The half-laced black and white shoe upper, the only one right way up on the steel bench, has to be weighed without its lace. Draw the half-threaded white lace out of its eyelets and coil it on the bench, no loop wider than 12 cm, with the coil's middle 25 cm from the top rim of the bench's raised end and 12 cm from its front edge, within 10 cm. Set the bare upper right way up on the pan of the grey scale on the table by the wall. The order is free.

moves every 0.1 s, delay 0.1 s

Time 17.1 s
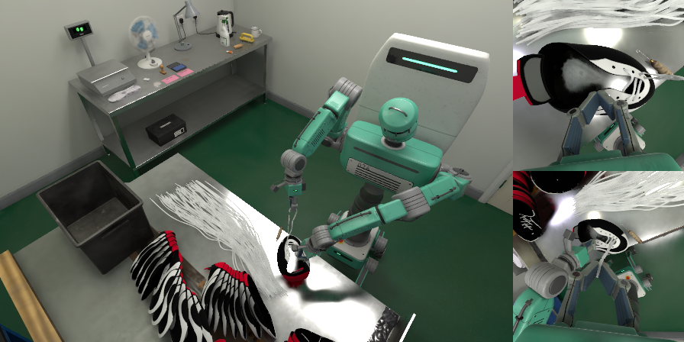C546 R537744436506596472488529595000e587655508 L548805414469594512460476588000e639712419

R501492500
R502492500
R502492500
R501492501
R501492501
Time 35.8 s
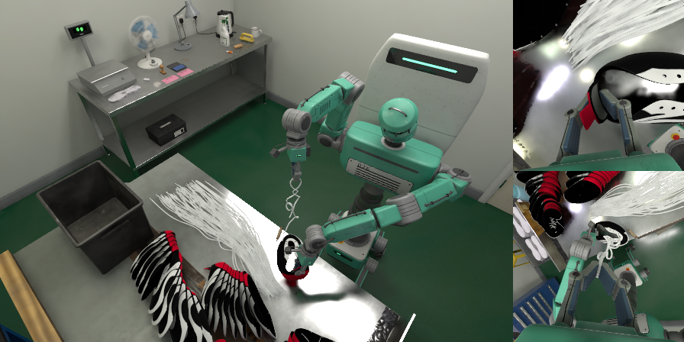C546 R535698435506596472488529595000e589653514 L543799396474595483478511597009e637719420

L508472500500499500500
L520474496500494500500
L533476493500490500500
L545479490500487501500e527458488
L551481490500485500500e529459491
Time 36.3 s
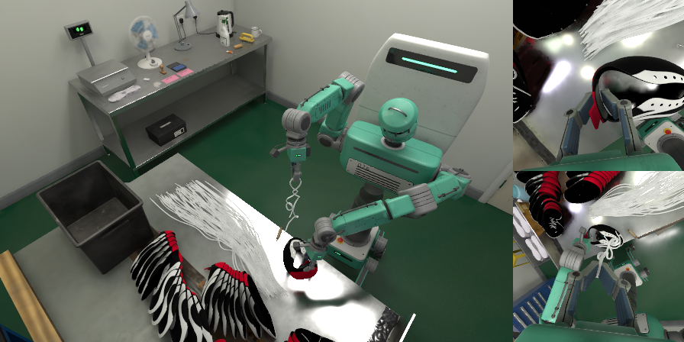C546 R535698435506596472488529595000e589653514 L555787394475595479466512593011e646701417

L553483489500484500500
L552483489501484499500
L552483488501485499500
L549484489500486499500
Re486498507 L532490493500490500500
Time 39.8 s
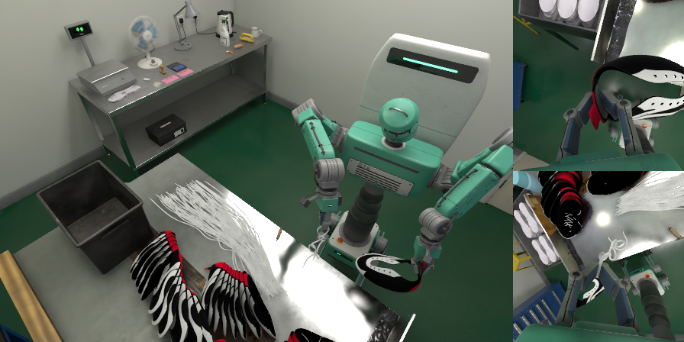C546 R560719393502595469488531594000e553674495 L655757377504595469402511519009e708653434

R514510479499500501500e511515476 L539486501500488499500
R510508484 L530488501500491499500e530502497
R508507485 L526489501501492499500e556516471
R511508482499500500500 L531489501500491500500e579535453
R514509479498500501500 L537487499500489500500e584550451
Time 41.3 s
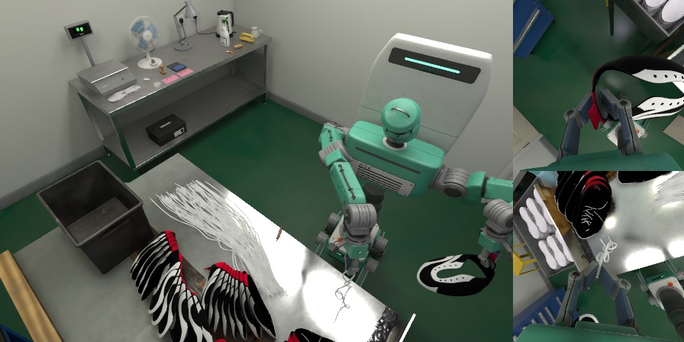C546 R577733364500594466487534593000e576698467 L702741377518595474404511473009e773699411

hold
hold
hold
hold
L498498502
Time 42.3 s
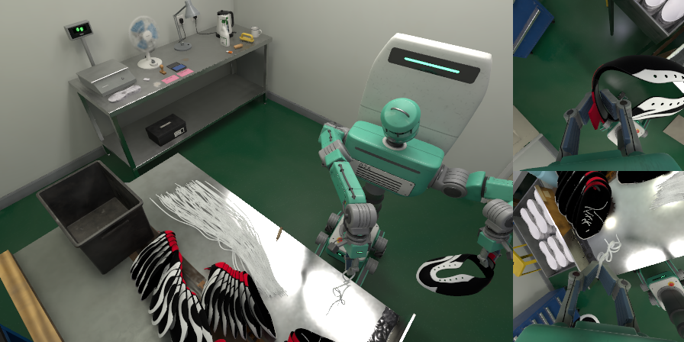C546 R577733364500594466488534593000e576698467 L701742377518595474404511473009e773698411

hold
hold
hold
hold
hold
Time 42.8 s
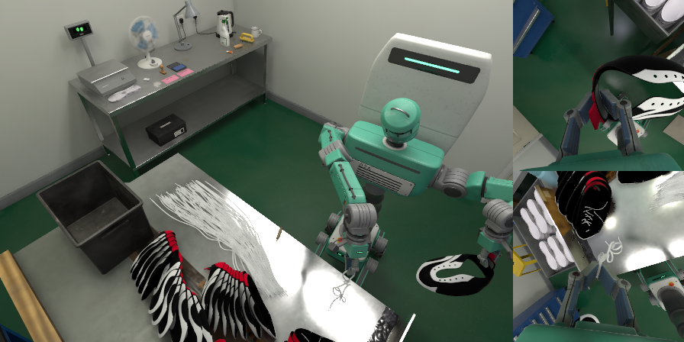C546 R577733364500594466488534593000e576698467 L701742377518595474404511473009e773698411

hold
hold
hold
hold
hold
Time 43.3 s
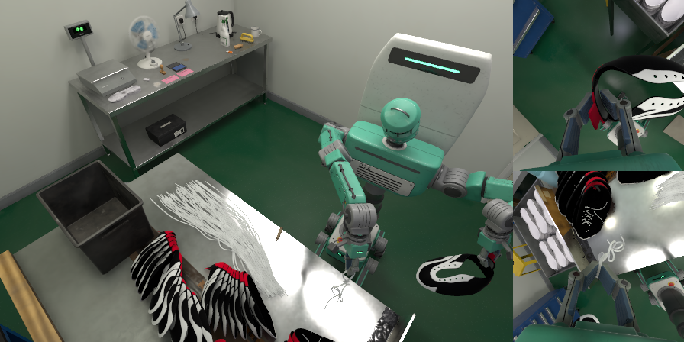C546 R577733364500594466488534593000e576698467 L701742377518595474404511473009e773698411

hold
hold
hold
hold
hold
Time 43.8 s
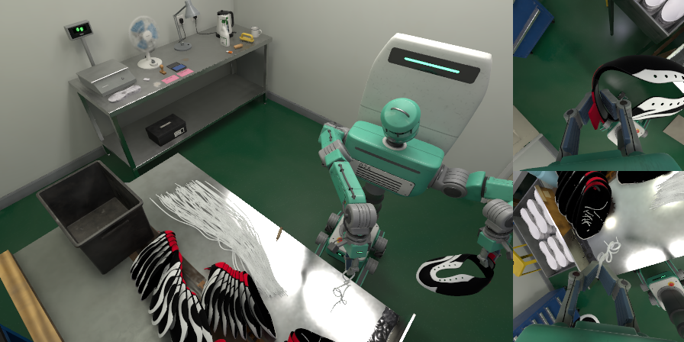C546 R577733364500594466488534593000e576698467 L701742377518595474404511473009e773698411

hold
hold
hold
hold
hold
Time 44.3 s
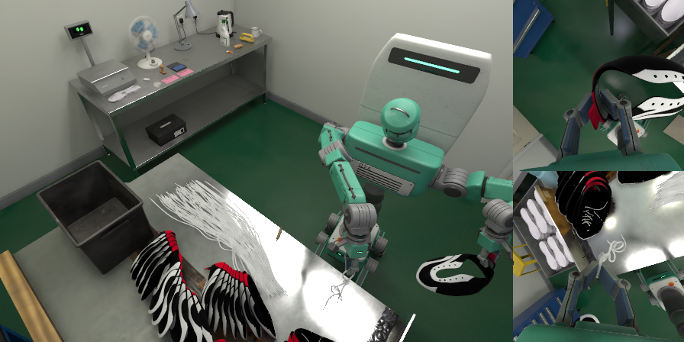C546 R577733364500594466488534593000e576698467 L701742377518595474404511473009e773698411

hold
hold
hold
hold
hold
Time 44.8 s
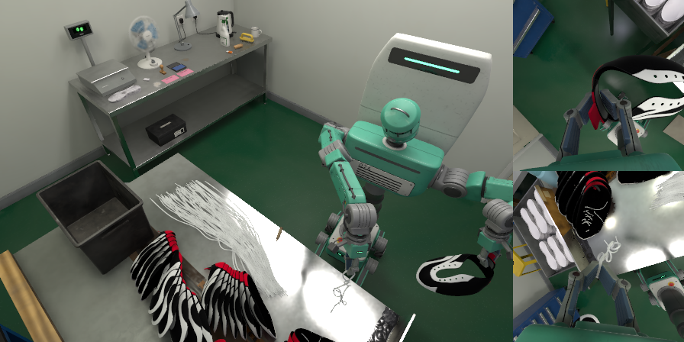C546 R577733364500594466488534593000e576698467 L701742377518595474404511473009e773698411

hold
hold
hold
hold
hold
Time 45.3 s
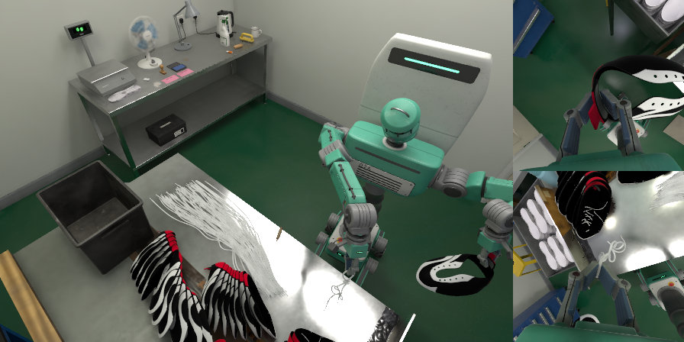C546 R577733364500594466488534593000e576698467 L701742377518595474404511473009e773698411

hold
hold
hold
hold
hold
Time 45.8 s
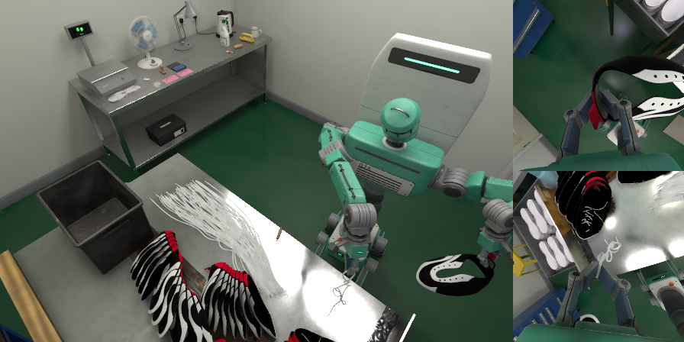C546 R577733364500594466488534593000e576698467 L701742377518595474404511473009e773698411

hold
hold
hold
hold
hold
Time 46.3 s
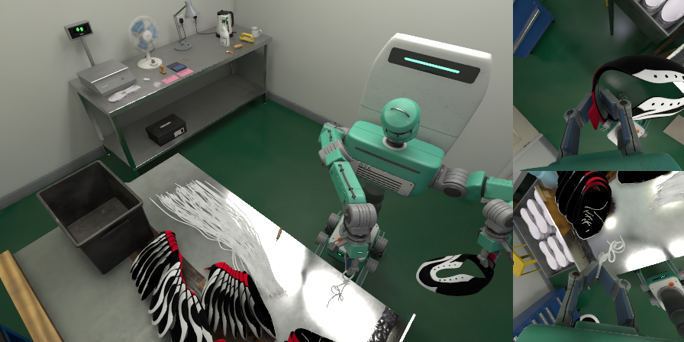C546 R577733364500594466488534593000e576698467 L701742377518595474404511473009e773698411

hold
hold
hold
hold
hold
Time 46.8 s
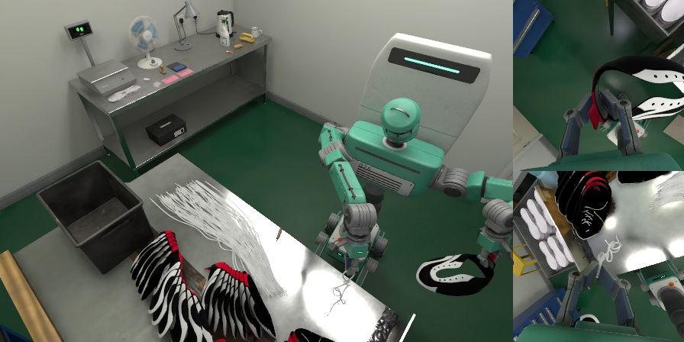C546 R577733364500594466488534593000e576698467 L701742377518595474404511473009e773698411

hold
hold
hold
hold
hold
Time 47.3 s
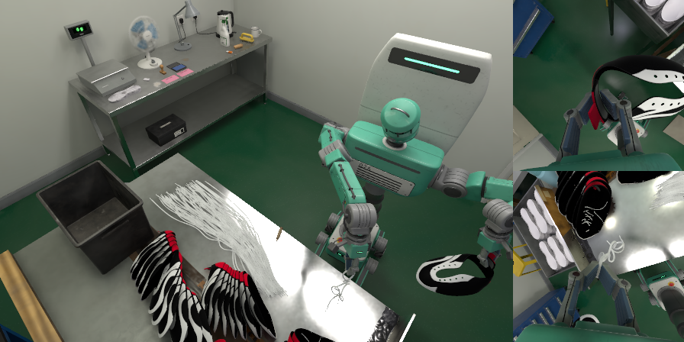C546 R577733364500594466488534593000e576698467 L701742377518595474404511473009e773698411

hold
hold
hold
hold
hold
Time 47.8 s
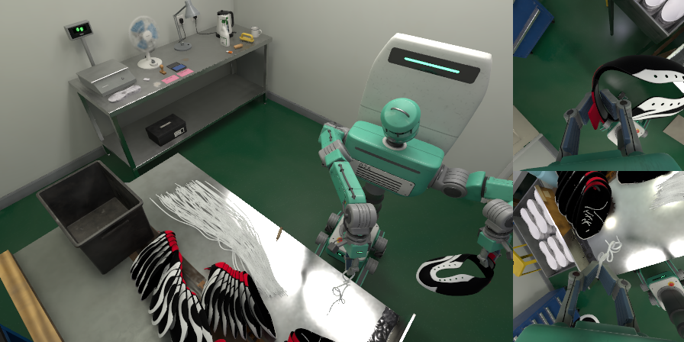C546 R577733364500594466488534593000e576698467 L701742377518595474404511473009e773698411

hold
hold
hold
hold
hold
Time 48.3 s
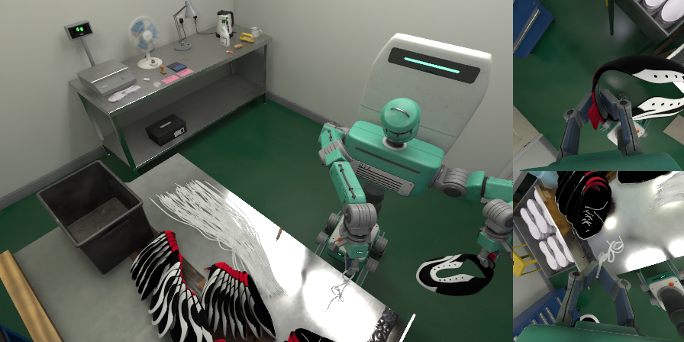C546 R577733364500594466488534593000e576698467 L701742377518595474404511473009e773698411

hold
hold
hold
hold
hold
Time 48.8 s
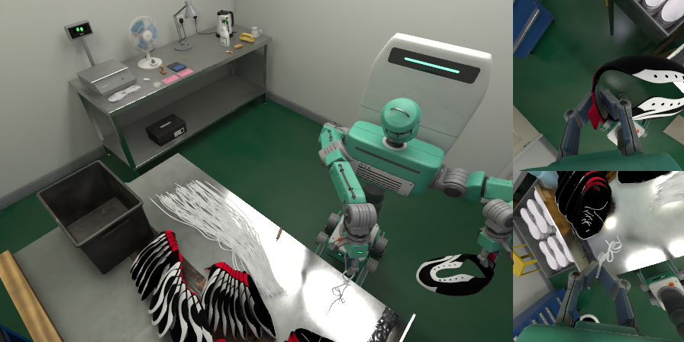C546 R577733364500594466488534593000e576698467 L701742377518595474404511473009e773698411

hold
hold
hold
hold
R502500503
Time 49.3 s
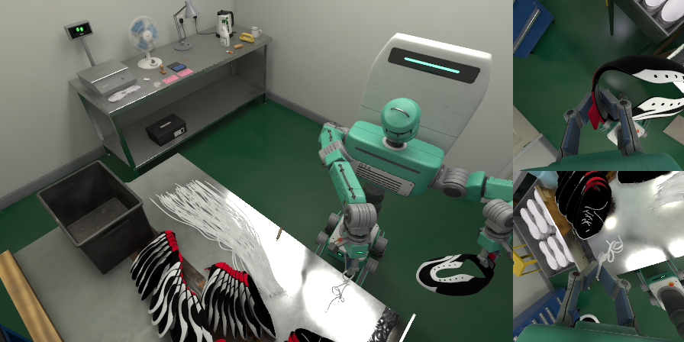C546 R577733364500594466488534593000e576698467 L701742377518595474404511473009e773698411

R509505504
R518512506
R522515510
R521516515
R517516521
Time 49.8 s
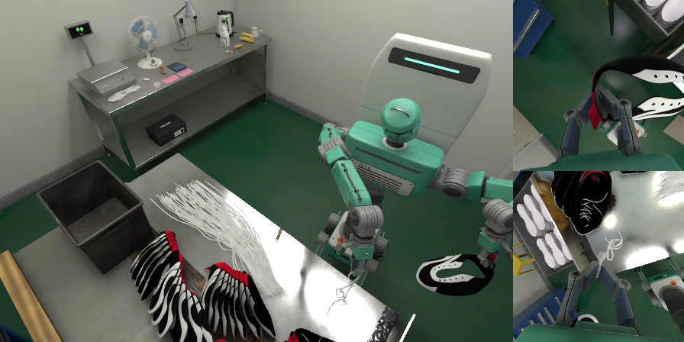C546 R585740367499594466488534593000e574692470 L701742376518595474404511473009e773698411

R512517525
R505517527
R497517526500499500500e484490513
R489517524
R484518520
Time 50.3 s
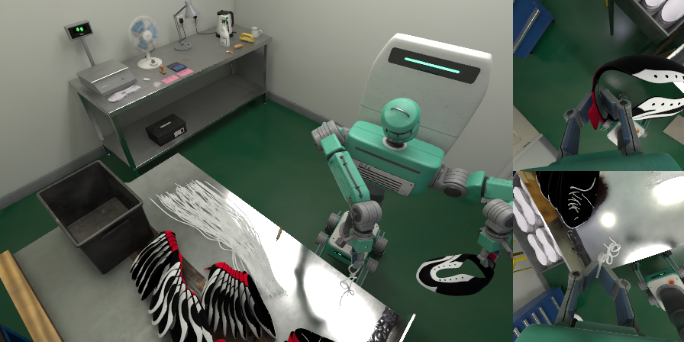C546 R586750379499594466487534593000e565683479 L701742377518595474404511473009e773699411

R479517514
R477517508
R476518501
R477518494
R480519487
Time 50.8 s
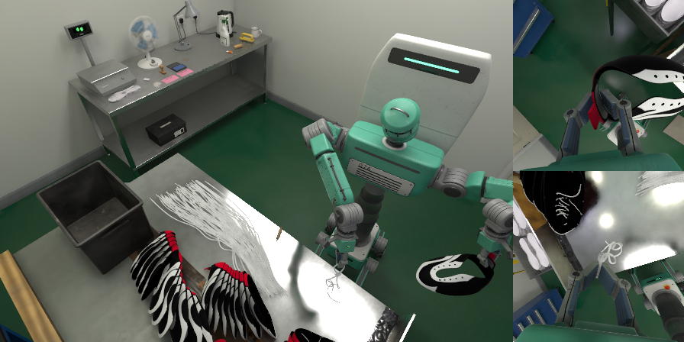C546 R575760381500594466487534593000e558686480 L701742377518595474404511473009e773699411

R486518482
R493518479e504531478
R500518478
R508519479
R514518483
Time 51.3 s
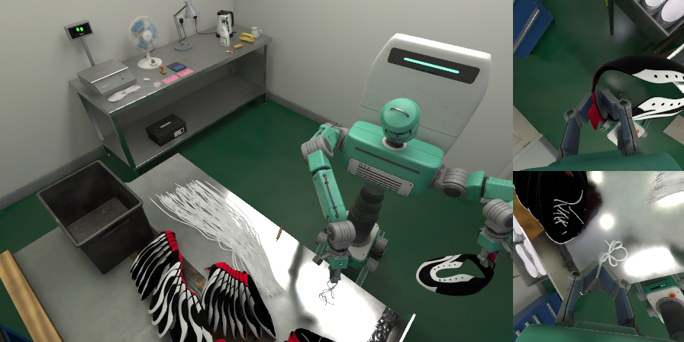C546 R572771370500594466487533593000e561700471 L701742376518595474404511473009e773699411

R519518489
R522518495
R523518502
R522519509
R518519516
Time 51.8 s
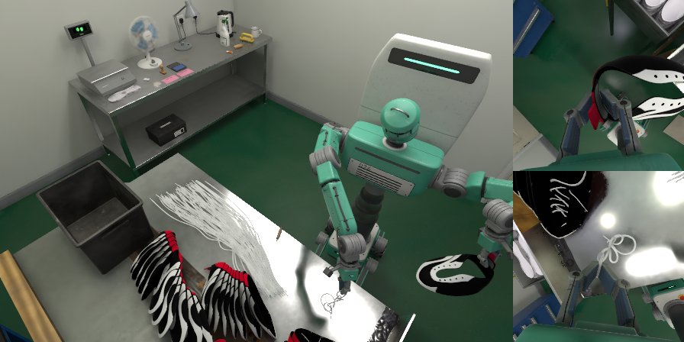C546 R583781367499594466487534593000e568704466 L701742376518595474404511473009e773699411

R513518521e499495502
R506516523
R502514521
R499508513
hold
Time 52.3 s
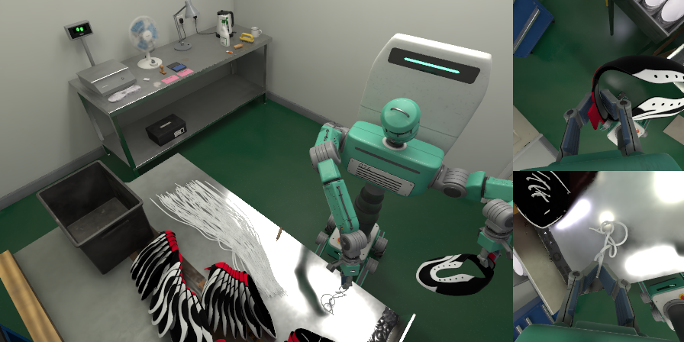C546 R587790377499594466487534593000e566700469 L701742377518595474404511473009e773698411

R500499502
hold
hold
hold
R500498501
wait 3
R492503507
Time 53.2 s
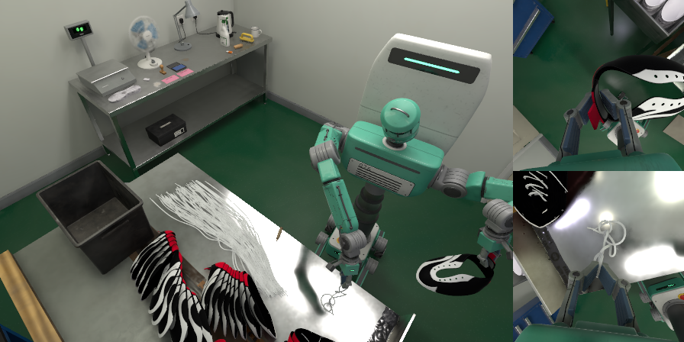C546 R587790377499594466487534593000e566700469 L701742377518595474404511473009e773699411

R485508511
R478511510
R477512506
R477513499
R479513492
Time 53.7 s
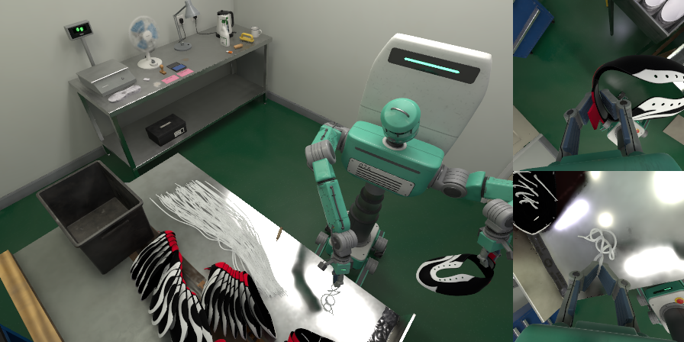C546 R578795379500594466487534593000e560702470 L701742377518595474404511473009e773699411

R484514486
R490514483e500533487
R499514481e506534487
R505515482
R512516487
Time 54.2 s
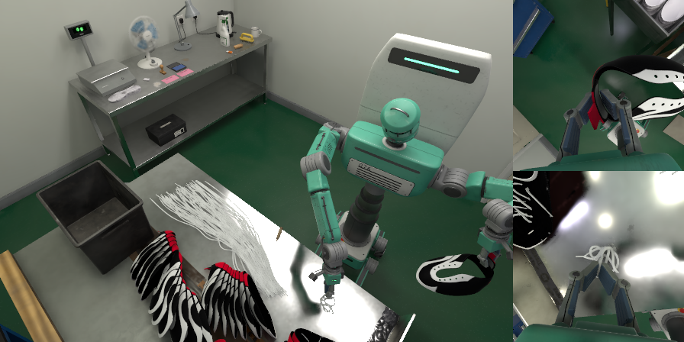C546 R573804370500594466487533593000e561717464 L701742377518595474404511473009e773699411

R516516492
R517516500
R514514504
R508508505
R502502503
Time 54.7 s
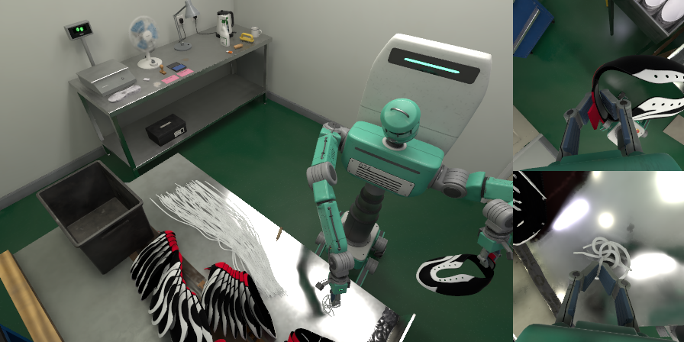C546 R580813368500594466487534593000e567722461 L701742376518595474404511473009e773699411

hold
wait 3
R499498503
hold
hold
hold
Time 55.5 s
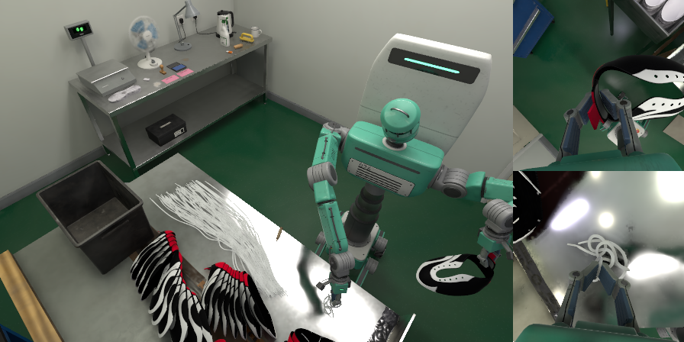C546 R580813369500594466487534593000e566722462 L701742377518595474404511473009e773699411

R500498502500500500516
hold
hold
hold
hold
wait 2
